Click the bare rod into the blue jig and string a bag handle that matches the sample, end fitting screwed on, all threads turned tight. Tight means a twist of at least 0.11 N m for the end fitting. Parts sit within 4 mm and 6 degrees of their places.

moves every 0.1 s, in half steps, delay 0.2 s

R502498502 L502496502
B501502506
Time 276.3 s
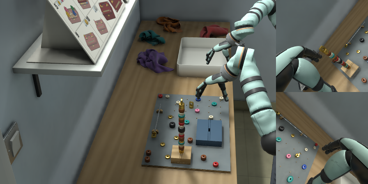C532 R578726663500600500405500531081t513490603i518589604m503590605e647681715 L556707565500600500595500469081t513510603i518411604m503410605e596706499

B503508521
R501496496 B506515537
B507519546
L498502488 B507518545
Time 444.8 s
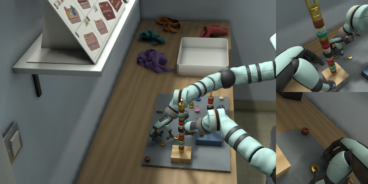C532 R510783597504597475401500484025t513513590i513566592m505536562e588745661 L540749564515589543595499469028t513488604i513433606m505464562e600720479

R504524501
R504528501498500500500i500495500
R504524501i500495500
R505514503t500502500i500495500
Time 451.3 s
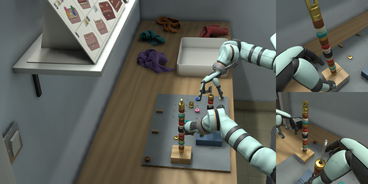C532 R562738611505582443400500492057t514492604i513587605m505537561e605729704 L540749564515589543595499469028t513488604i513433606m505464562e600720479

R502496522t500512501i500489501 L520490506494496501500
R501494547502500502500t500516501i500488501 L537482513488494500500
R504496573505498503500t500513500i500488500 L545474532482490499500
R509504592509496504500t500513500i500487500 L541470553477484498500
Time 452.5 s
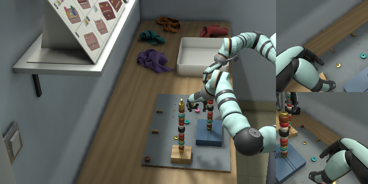C532 R571752652503591458401496484023t513515604i513564605m505537562e644729729 L545741600514596523597490480028t513488604i513433606m505464562e574713515

R546554573504490497500i500501500 L476524590510516498500
R548554570501488496500 L476532586514518497500
R542556569499486494500e532392465 L478544577518522497500
R534558571499488496500e513464485 L483556568522524496500
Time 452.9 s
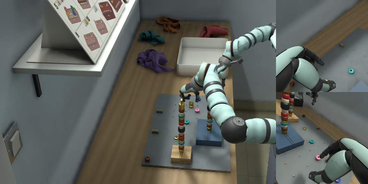C532 R581764668507592460403497477024t513514604i513565605m505537563e664709727 L540746621520595525594488469028t513488604i513433606m505464562e569719533

R527554554498488498500 L489570551524526496500
R518548531497490496500 L498578531526526497500
R512526512 L503582507528526499500
R509506502 L509588492526524499500
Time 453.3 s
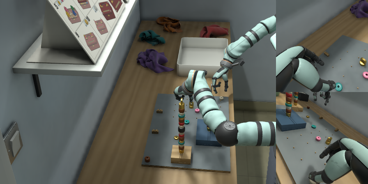C532 R586775680512591459405499470024t513514604i513565605m505537563e666704725 L538757634528590532588489453028t513488604i513433606m505464562e568731539

R506496497502498500500 L510576486520518500500
L506560489514512499500
L503534493508506499500
hold
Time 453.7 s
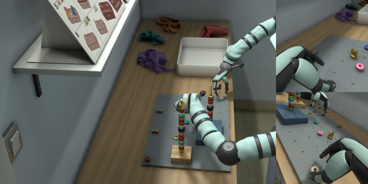C532 R587779681514590460406500467024t513514604i513565605m505537563e666707726 L539776635536583542577499436028t513488604i513433606m505464562e571753534

hold
hold
hold
hold
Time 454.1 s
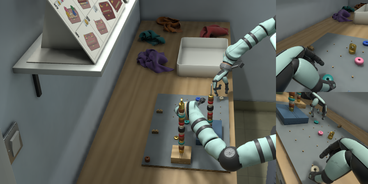C532 R587779681514590460406500467024t513514604i513565605m505537563e666707726 L539779635537582543576500435028t513488604i513433606m505464562e572754534

hold
L501498496
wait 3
L504508497t500495500i500505500
L504522499
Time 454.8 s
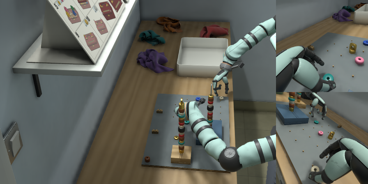C532 R587779681514590460406500467024t513514604i513565605m505537563e666707726 L539779635537582543576500435028t513488604i513433606m505464562e572755533

L504526499t500495500i500505500
L502524500t500496500i500506500
L502514498t500496500i500506500
L502502498500500502500t500496500i500506500
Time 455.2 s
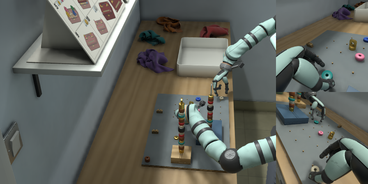C532 R587779681514590460406500467024t513514604i513565605m505537563e666707726 L540784635537582543576500435020t513484604i513438606m505464562e573758534

Lt500496500i500506500
Lt500496500i500506500
Lt500496500i500507500
Lt500498500i500504499
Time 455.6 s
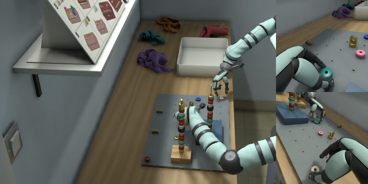C532 R587779681514590460406500467024t513514604i513565605m505537563e666707726 L539786635537582543576500435013t513480605i513444606m505464562e573758534

Lt500494498i501508497m500500499
Lt501489497i502511496m500500497
Lt500491498i501507498
L502494500t500494499i500504499m500500497
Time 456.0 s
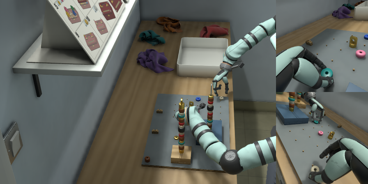C532 R587779681514590460406500467024t513514604i513565605m505537563e666707726 L539786635537582543576500435012t513480605i513447606m505463562e573758534

L501474504500496498500m500500497
L500450512500492498500t500495499
L499428525498488498500m500500498
L498410533495484497500
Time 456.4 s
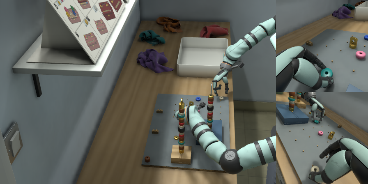C532 R587779681514590460406500467024t513514604i513565605m505537563e666707726 L539784635537582544577500436012t513480604i513447606m506463558e573757534

L498400533495482497500
L499398527496482499500
L503396514496482499500
L507394503498484498500
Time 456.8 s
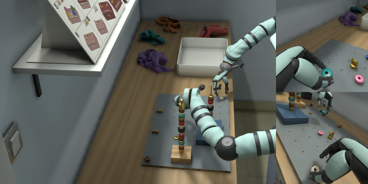C532 R587779681514590460406500467024t513514604i513565605m505537563e666707726 L538764643533583545584496446012t513480604i513447606m506463556e569741542

L512396488498486500500t500494499i501506499
L517400472498488500500t500495499i501505499e502430487
L523404459500490500500
L529412448500494500500t500494499i501506498
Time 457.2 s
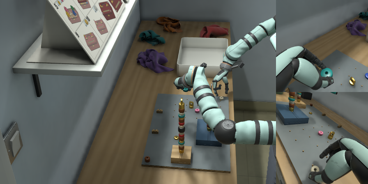C532 R587779681514590460406500467024t513514604i513565605m505537563e666707726 L539741642528584547590494457012t513480604i513447606m506463556e568725542

L533422439500496500500t500492499i501507498m500500499
L538428432502498500500t500491498i501508497m500499498
L545436426502500502500t500490497i501509497m500500498
L553448425502502502500t501489497i501510497m500500498
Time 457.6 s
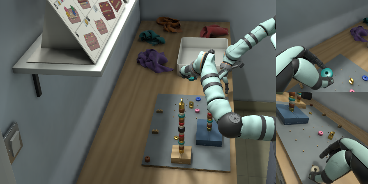C532 R587779681514590460406500467024t513514604i513565605m505537563e666707726 L546723631525583549592495462012t513480605i513447605m506463556e570714531

L559460426502506502500m500500498
L560478432505508503500
L546502453505508503500m500499499
L529520472502508502500
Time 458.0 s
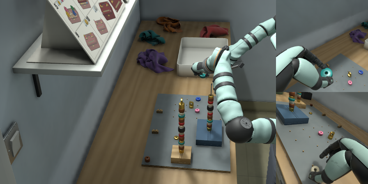C532 R587779681514590460406500467024t513514604i513565605m505537563e666707726 L555714617524583551592497461011t513479604i513447605m506463554e574710519

L514516487
L505504495500502500500t501491498i502509497
Lt501494499i501505499
Lt501495499i501504499m500501502
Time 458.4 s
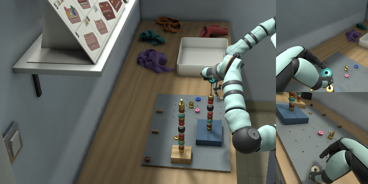C532 R587779681514590460406500467024t513514604i513565605m505537563e666707726 L562717610524582552590501457012t513479604i513447605m506462553e576713510

L502498500t500495499
L500506500m500501502
L498516502m500500502
L500520500
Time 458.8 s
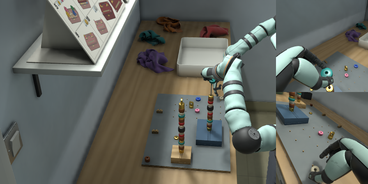C532 R587779681514590460406500467024t513514604i513565605m505537563e666707726 L562717611524582552590501457012t513479604i513446606m506463554e576713510

L502520498
L502530498
L502542498
L502548498
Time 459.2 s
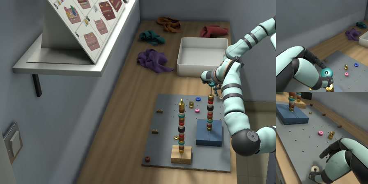C532 R587779681514590460406500467024t513514604i513565605m505537563e666707726 L562722611524582552590501457012t513479604i513446606m506463556e576717509

L502546498
L502528498
hold
hold
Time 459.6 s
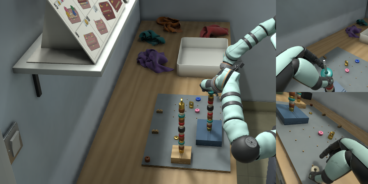C532 R587779681514590460406500467024t513514604i513565605m505537563e666707726 L562732611524582552590501457012t513479604i513446606m506463556e576722507

hold
R502510502t500505500i500495500 Lt500498500i500503500
R502522502 L501498494t499500500i500501500
R502526502500500502500t500505500i500495500 L494496477502500500500t500501500i500499500
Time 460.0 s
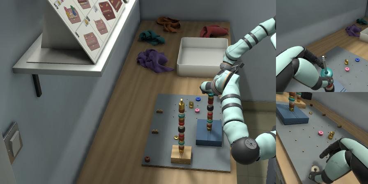C532 R587780681514590460406500467023t513515604i513564605m505537563e665708727 L562733611524582552590501457012t513479604i513446606m506463556e576722507

R504524499t500504500i500495500 L485492452502498500500t500502500i500498500
R504512497t500504500i500495500 L481494424502494500500t500503500i500496500m500500501
R504502499502500500500t500504500i500495500 L480500406502492502500t500508500i500490500m500501503
R504496499t500504500i500495500 L479508398502492502500i500490499m500501504
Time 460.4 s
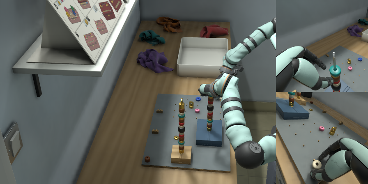C532 R587786682514590459406499467016t513520604i513558605m505537563e665712728 L559732604524581553591501458014t513481604i513445606m506463556e578723503

Rt500505500i500495500 L479516398502492502500t500504500m500500505
Rt500504500i500495500 L475526403500492500500
R502494498t500501499i500498499 L468536408500492500500
R498474490t500505498i501494498m500500499 L456544419502492502500
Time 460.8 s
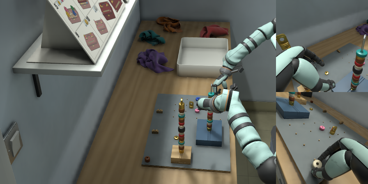C532 R587786682514591460406500467009t513523605i513553606m505537563e665712728 L554736580519580556593503465025t512487604i513435605m506463561e596724481

R494450479t500509497i501491497m500500497 L446550433502492500500e526524479
R485432462t501511497i502490497 L433554450500492500500
R477422443i501490497m500500497 L425556468498494500500
R473420434500500498500m500500497 L418554485498496500500
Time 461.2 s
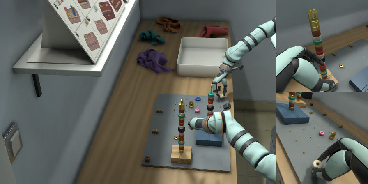C532 R585777677514591460406500467008t513524604i513552605m505537560e664711727 L541747565516580558595503470026t512487604i513434605m506463562e603728476

R471420432 L412550498
R469422433500502500500m500500497 L412548509498498500500
R468422431500504500500 L412546517498500500500
R470422428498506500500 L411544523498502500500
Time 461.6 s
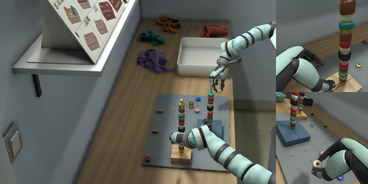C532 R579762664515591461406501467008t513524604i513552605m505537558e659719730 L525758563515580558596503471026t512487604i513434605m506463562e596736481

R472422428498506500500m500500498 L411544527498502500500
R474422428498506500500 L416544530496504501500
R476420427498506500500 L421546533496506501500
R478420427498508500500m500500498 L442546529496506501500
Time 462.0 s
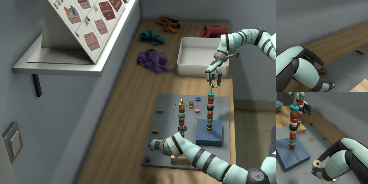C532 R572745648513591461404501471008t513524604i513552605m505537555e640726727 L505769567518580557595501469026t512487604i513434605m506463562e584746495

R480420426498512500500 L467540520496504501500
R483420424498514502500 L488520510
R485424423498514502500 L499502506498500502500
R487430421498514502500
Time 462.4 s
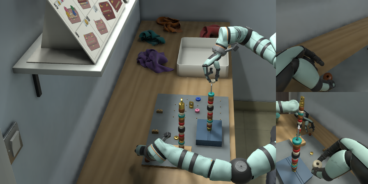C532 R566729632511591459403502478008t513524604i513552605m505537553e621719717 L493779572521581555594499465026t512487604i513434605m506463562e575749513

R487442423498516502500
R491470441499514504500
R497496462499510504500
R501504484498506502500
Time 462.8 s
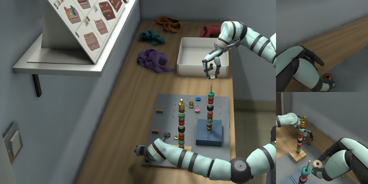C532 R563715616505591459401501489008t513524604i513552605m505537553e608707703 L493779572521581554594500465026t512487604i513434605m506463562e575750514

hold
hold
hold
hold
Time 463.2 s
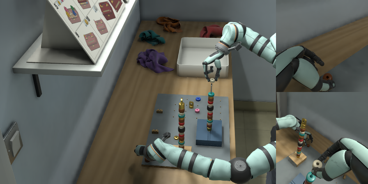C532 R563716612503591458400499493008t513524604i513552605m505537553e606705699 L493779572520582554594500465026t512487604i513434605m506463562e575750514

hold
L504496501
L507496503
hold
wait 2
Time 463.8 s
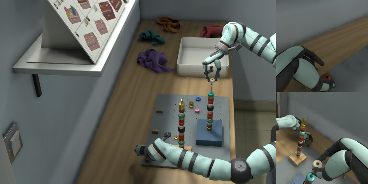C532 R563716612503591458400499492008t513524604i513552605m505537553e606705699 L493779572520582554594500465026t512487604i513434605m506463562e575750514

R500506500
R498516500
R498518500
R500518500
R504524499
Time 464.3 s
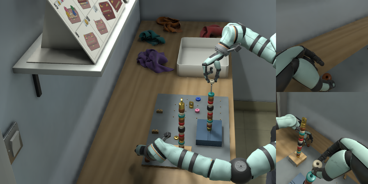C532 R562718612503591458400499492008t513524604i513552605m505537553e606706699 L493779572520582554594500465026t512487604i513434605m506463562e575750514

R504530501
R502538502
R502540500
R502524500
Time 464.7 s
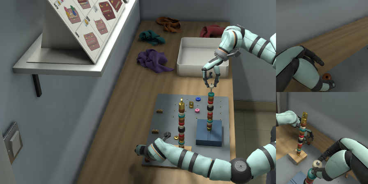C532 R562724612503591458400499492008t513524604i513552605m505537553e605709700 L493779572520582554594500465026t512487604i513434605m506463562e575750514

hold
hold
hold
R502498502t502508498i501493498 L502508500t500497500i499502500
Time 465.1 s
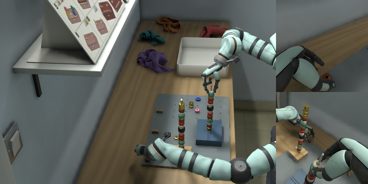C532 R562730612503591458400499492008t513524604i513552605m505537553e605712701 L493779572520582554594500465026t512487604i513434605m506463562e575750514

R503498504t500503499i500498499 L500522500t500494500i499504500
R500498522502494502500t500499500i500501500 L500528502i500505500
R496500542507486503500t500499500i500501500 L502526500498500500500t500495500
R492512554509478506500t500498500i500502500 L504512501t500496500i500504500
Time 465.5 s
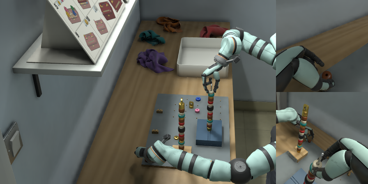C532 R562730613503591458400499492009t513524604i513552605m505537553e605713701 L493782572521581554594500465021t512483604i512437605m506463562e575751515

R490524557510470508500t500492500i500509500m500501503 L504500501t500496500i500504500
R488532557512468508500t500487500i500514500m500500503 Lt500496500
R488536553514468508500t500490500m500500505 Lt500496500i500504500
R487538551514466508500i500508500m500500505 Lt500496500i500504500
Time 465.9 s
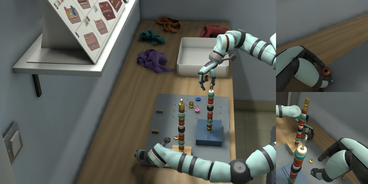C532 R560734625505594465404496473015t513520604i513557605m505537554e610719708 L493785572521582554594500465014t513479604i513441605m506463562e575753515

R487538551514466508500m500500505 L504492499t500496500
R488540553514466510500m500499504 L504472501502500502500t500498500
R488540555512466510500 L505446505504500501500t500497499i500503499
R488540557512468508500e512542508 L510420510506500499500t500493498i501507498m500500498
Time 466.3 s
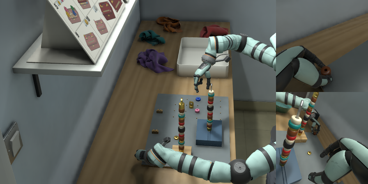C532 R556745638507597478416494446028t513512604i513567605m505537561e616729715 L493783572520582554594500465009t513475605i513444605m506463562e575752515

R488540557514468508500m500500501 L513404516508500499500t501490496i502510497m500500497
R488540557514466508500 L516396521508502500500t501490497
R488538557514466508500 L519398525510502500500t501490497m500500497
R487538558514468508500 L523398526510502498500i501510498
